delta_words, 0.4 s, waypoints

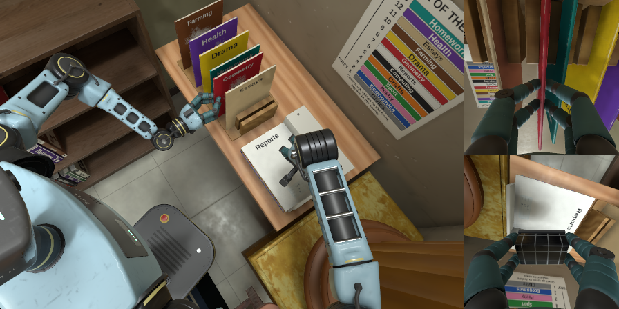R 212 700 215, 18 96 20, -75 0 66, 67, tips 19 -41 132, 19 42 132, -19 42 132, -19 -41 132. L -27 823 455, 77 0 64, -64 3 77, 0, tips 19 9 130, 19 -7 131, -19 -8 131, -19 8 131. Base. Camera 1724, 3 95 31, 100 -3 0

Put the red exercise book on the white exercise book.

R left 1 up 1 tipaway 0 close 14t500518499i498469495m499469495r499531494 L left 135 up 15 near 89 cw 5 open 1t500479488i500529480m500531479r500469479 B500500500
